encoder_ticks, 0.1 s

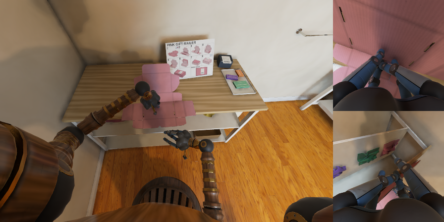R joints 10 -19 -16 111 49 -68 -71, 487 44 745, 34 78 -53, 22 48 85, 0, tips 0 27 161, 32 5 190, -1 35 190, -33 3 190. L joints 58 46 -92 110 37 -86 31, 677 182 835, 33 -10 -94, -90 26 -34, 0, tips 0 -26 162, 24 -6 188, -1 -35 190, -31 -4 189. Torso joints 374. Base. Head 8 55. Camera 106 11 1608, 57 8 -82, 14 -99 0
2165,1831,1870,3315,2602,1274,1235,0,0,27,161,32,5,190,-1,35,190,-33,3,190,2710,2567,1006,3302,2467,1075,2395,0,0,-26,162,24,-6,188,-1,-35,190,-31,-4,189,374,0,0,2048,2139,2673

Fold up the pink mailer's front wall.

2162,1862,1855,3286,2598,1288,1250,0,0,29,159,31,6,190,-1,34,190,-32,3,190,2714,2558,995,3289,2457,1091,2392,0,0,-27,161,32,-6,190,-1,-33,190,-30,-4,189,374,0,0,2048,2141,2673
